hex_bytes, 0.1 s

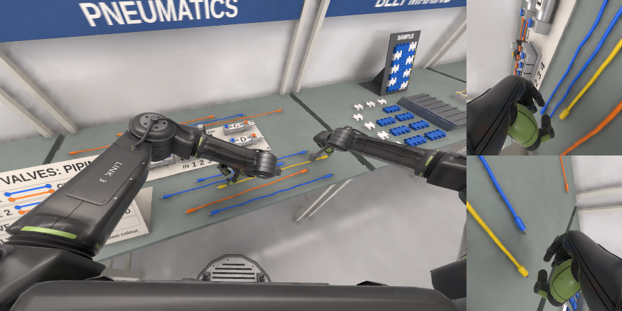R 419 533 478, 57 82 11, -31 9 95, 6, tips 18 32 106, 18 63 108, 6 43 74, -10 40 66, -22 39 60. L -34 534 324, -53 82 -21, 29 -5 -95, 6, tips 17 -31 107, 18 -62 108, 6 -43 74, -10 -40 66, -21 -39 60. Base. Head 1 50. Camera 1441, 0 77 64, 100 0 0

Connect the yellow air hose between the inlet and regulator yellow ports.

800800800800800800EF7800800800800800800800800800800800800800800800800800800800800800EF3800800800800800800800800800800800800800800800800800800800800
